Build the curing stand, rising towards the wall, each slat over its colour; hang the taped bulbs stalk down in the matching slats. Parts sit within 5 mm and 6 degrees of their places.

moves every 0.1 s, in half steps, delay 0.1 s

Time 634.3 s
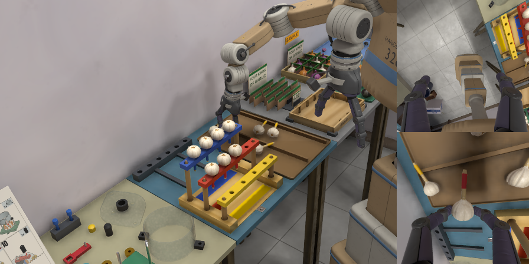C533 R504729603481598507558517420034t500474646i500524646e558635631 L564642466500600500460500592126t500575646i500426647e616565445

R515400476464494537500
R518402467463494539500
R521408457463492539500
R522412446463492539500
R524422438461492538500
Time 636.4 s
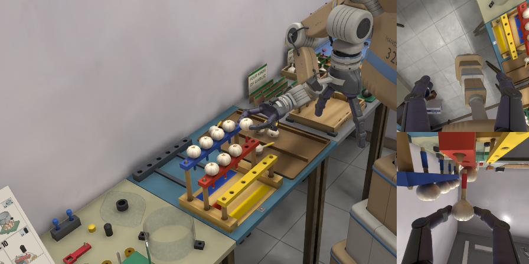C533 R520692553422500438562500422034t500474646i500524646e577656636 L564642466500600500460500592126t500575646i500426647e616565445

R501514498
R502518496
R502522496
R503532499
R503540499
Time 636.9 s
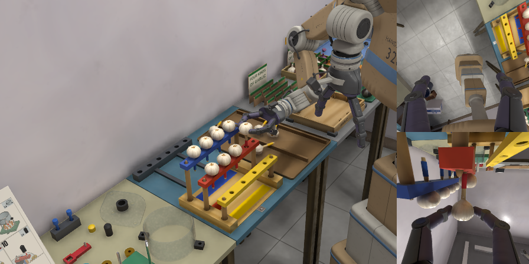C533 R519696553422500438562500422034t500474646i500524646e578658634 L564642466500600500460500592126t500575646i500426647e616565445

R503542499
R503540499
R503532499
R504520497
R505510498
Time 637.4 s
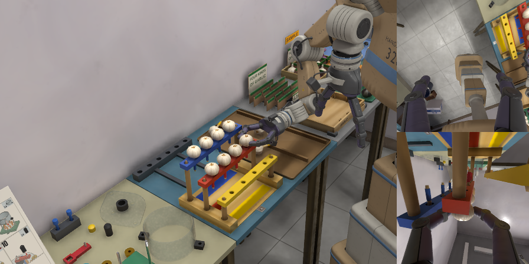C533 R519707553422500437563500422034t500474646i500524646e581665628 L564642466500600500460500592126t500575646i500426647e616565445

hold
hold
R503498499500500500500
hold
R503498499t500513496i500485496
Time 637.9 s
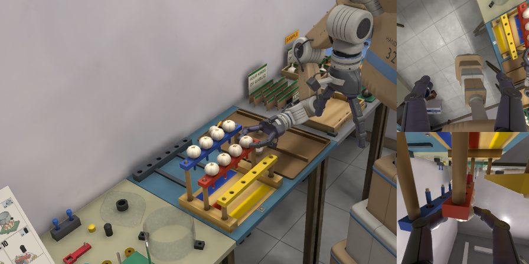C533 R519708553422499438562500422034t500474646i500524646e582666627 L564642466500600500460500592126t500575646i500426647e616565445

hold
R503496499
hold
hold
hold
Rt500512497
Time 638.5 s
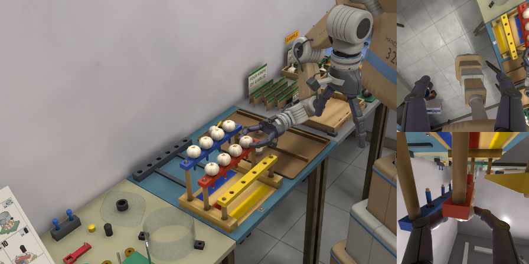C533 R519708553422499438562500422034t500474646i500525647e582666627 L564642466500600500460500592126t500575646i500426647e616565445

Rt500506498i500492498
Rt500499500i500501500
Rt500498500i500502500
Rt500496500i500504500
Rt500492500i500508500
hold
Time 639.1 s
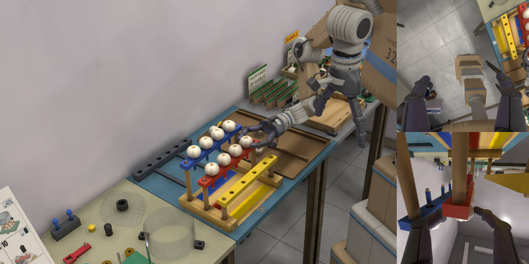C533 R519708553422499438562500422041t500470646i500528647e582666627 L564642466500600500460500592126t500575646i500426647e616565445

Rt500496500
Ri500502500
Rt500501500
hold
R509494505
R520490513501500498500
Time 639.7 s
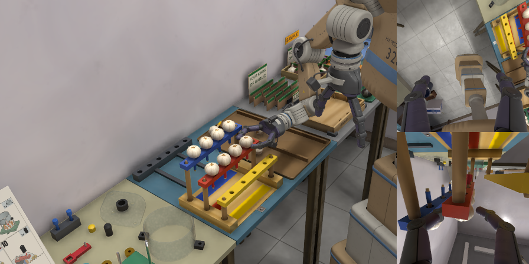C533 R519708553422499438562500422051t500466646i500534647e582666627 L564642466500600500460500592126t500575646i500426647e616565445

R530482521502500496500
R537474529502500496500
R531480530507500488500
R521490532513500475500
R514500533519498465500
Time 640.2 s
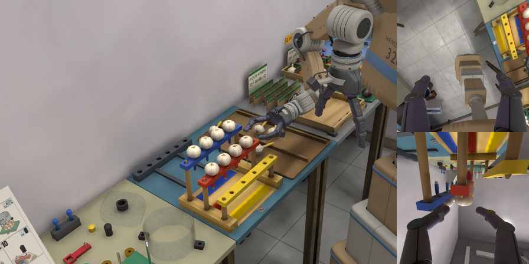C533 R526705560422509438562498421051t500466646i500534647e583660636 L564642466500600500460500592126t500575646i500426647e616565445

R510508533524498460500
R507514533525498457500
R505516532525498454500
R504516531524498456500
R504516531525498457500
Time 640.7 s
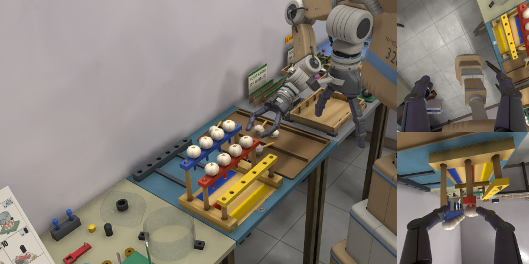C533 R528710569434550444560491421051t500466646i500534647e578638648 L564642466500600500460500592126t500575646i500426647e616565445

R503520529526498455500
R500520530525498454500
R497522530524498456500
R497524530526500455500
R498526529527500453500
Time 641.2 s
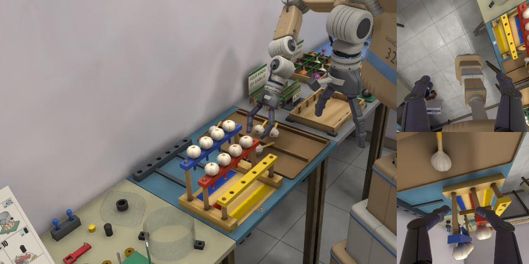C533 R529716577458580456557486419051t500466646i500534647e575626650 L564642466500600500460500592126t500575646i500426647e616565445

R499526527527500453500
R498528524526498452500
R498530521526498452500e433528426
R499530518525500454500e433526414
R500528513524500459500e436526404
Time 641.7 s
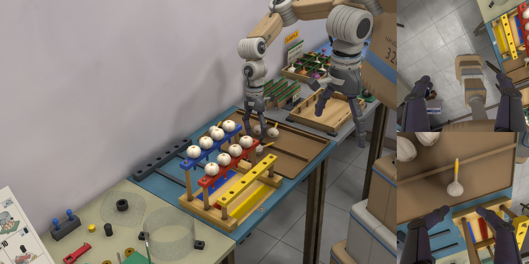C533 R528726587501598480550482415051t500466646i500534647e562631638 L564642466500600500460500592126t500575646i500426647e616565445

R502526508520498463500e442520401
R503524506517498468500e448516397
R504520505514500478500e463512412
R505518503510500485500
R504512500506500492500
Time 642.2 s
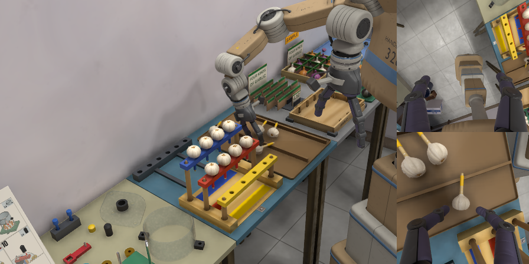C533 R529732590528596494545482412051t500466646i500534647e549635615 L564642466500600500460500592126t500575646i500426647e616565444

R503504499
hold
hold
R505498498t500501500i500499500
R508514498t500505500i500495500
R513532498499498502500
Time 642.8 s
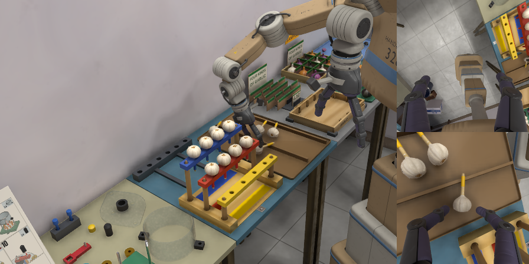C533 R529734591531595497544483412051t500466646i500534647e548637610 L564642466500600500460500592126t500575646i500426647e616565445

R512534499t500505500i500495500
R509526500t500505500i500495500
R507512499t500505500i500495500
Rt500505500i500495500
Rt500502499i500496499
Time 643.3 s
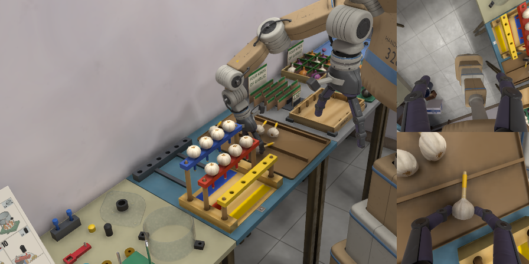C533 R530742591531595497545482412037t500473646i500527647e549641607 L564642466500600500460500592126t500575646i500426647e616565445

Rt500506498i500489497
Rt500510497i500483495
Rt500511497i500483495
Rt500511497i500483495
hold
R504492497
R504478497
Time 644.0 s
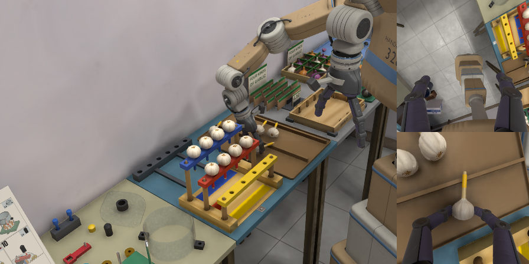C533 R530742591530595497545483412034t500475646i500526646e549641607 L564642466500600500460500592126t500575646i500426647e616565445

R505460498
R507438495498502508500e505458557
R513418489494504520500e515442590
R516406475490506531500e529442598
R515398456487510541500
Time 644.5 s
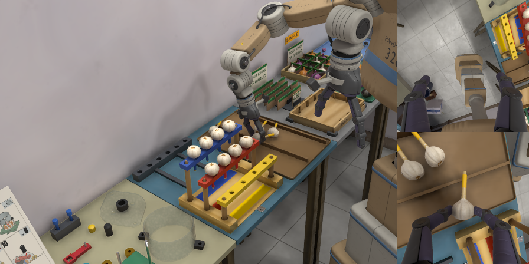C533 R531730590523597495545485412034t500475646i500526646e550633621 L564642466500600500460500592126t500575646i500426647e616565445

R509400437487510545500
R502406420486510547500
R497418405485510549500
R493432399485510549500
R489446394485510549500e456508433
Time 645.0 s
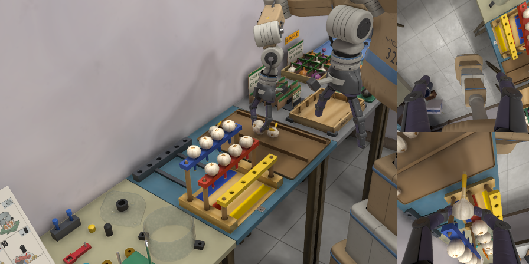C533 R530704569475595483541494409034t500475646i500526646e556624633 L564642466500600500460500592126t500575646i500426647e616565445

R484456389485510549500e443498395
R480466385485510549500e438480353
R478474384486512551500e444472304
R481484397487510545500e473456281
R481492408488508539500e515438265
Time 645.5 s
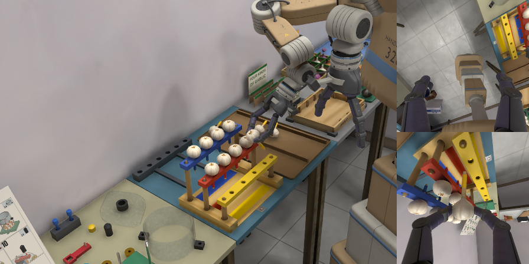C533 R523694539434571475534499406034t500475646i500526646e541621599 L564642466500600500460500592126t500575646i500426647e616565444

R475496421491508538500e555444262
R464500419492510541500e590486290
R455508410488512543500e593546352
R456516417487510541500e562584427
R461524442490508531500e536590479
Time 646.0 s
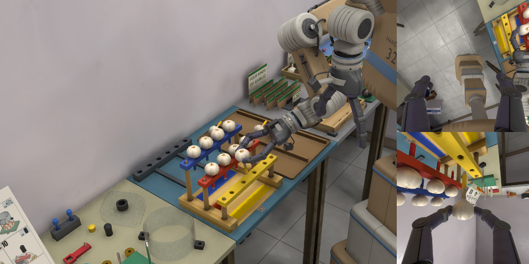C533 R512694514411539475527500404034t500475646i500526646e556616544 L564642466500600500460500592126t500575646i500426647e616565445

R464526474496506520500e514566503
R472522496499504511500e501536512
R486514506e497516510
R496504507e496504507
hold
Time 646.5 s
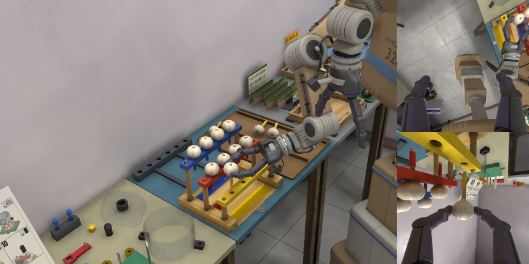C533 R504700508406525477524500403034t500475646i500526646e561631542 L564642466500600500460500592126t500575646i500426647e616565445

hold
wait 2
R503498504
R503498506
R503496506
hold
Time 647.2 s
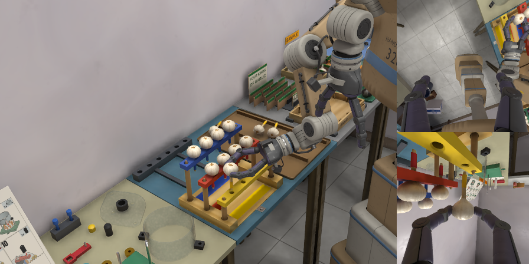C533 R504700509406526477524500403034t500475646i500526646e560631543 L564642466500600500460500592126t500575646i500426647e616565445

hold
R502504501499500502500
R503514499498500504500
R504520500498500504500
R504522500
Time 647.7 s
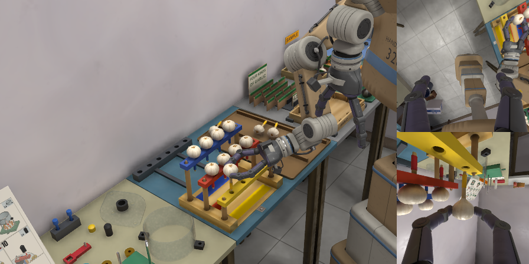C533 R504702509406525477524500403034t500475646i500526646e561633543 L564642466500600500460500592126t500575646i500426647e616565445

R504530502
R504540502
R501542503e499534522
R501540503e499532522
R504530502500500500500e500524516
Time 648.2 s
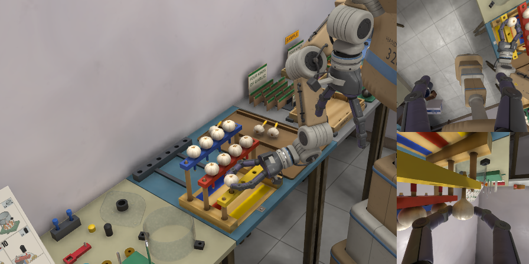C533 R504712509406524477523500403034t500475646i500526646e562641546 L564642466500600500460500592126t500575646i500426647e616565445

R504520502e501516512
R504508502
hold
hold
hold
